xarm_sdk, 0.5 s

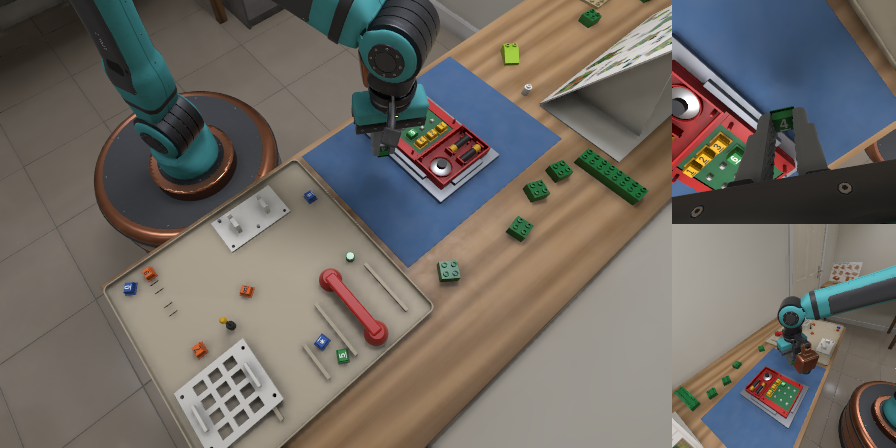R 656 102 82, 0 -1 -100, -71 -70 1, 17. Camera 846 -274 646, -27 33 -91, 81 59 -3
arm.set_servo_cartesian([656.3, 102.1, 81.6, 179.5, -0.2, -45.4])
arm.set_gripper_position(133)

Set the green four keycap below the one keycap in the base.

arm.set_servo_cartesian([681.8, 235.1, 73.3, 179.9, 0.0, -18.2])
arm.set_gripper_position(1)
